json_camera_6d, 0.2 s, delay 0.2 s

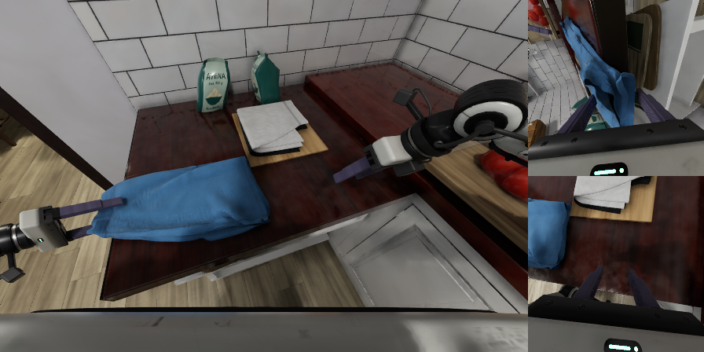R 227 -1 468, -27 33 90, 93 -13 33, 60. L -437 108 531, 72 -18 67, -41 67 62, 94. Base. Head 0 52. Camera 1323, 0 -62 -78
{"right": {"position": [0.227, -0.001, 0.468], "rotation": [-0.231, -0.934, 0.274, 0.935, -0.135, 0.329], "gripper": 0.060}, "left": {"position": [-0.437, 0.108, 0.531], "rotation": [0.562, 0.721, -0.405, -0.412, 0.669, 0.619], "gripper": 0.094}, "base": [0.000, 0.000, 0.000], "head": [0.000, 0.900]}

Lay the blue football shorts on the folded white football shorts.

{"right": {"position": [0.227, -0.001, 0.468], "rotation": [-0.232, -0.933, 0.274, 0.934, -0.136, 0.329], "gripper": 0.060}, "left": {"position": [-0.440, 0.103, 0.524], "rotation": [0.562, 0.721, -0.404, -0.412, 0.669, 0.619], "gripper": 0.066}, "base": [0.000, 0.000, 0.000], "head": [0.002, 0.900]}
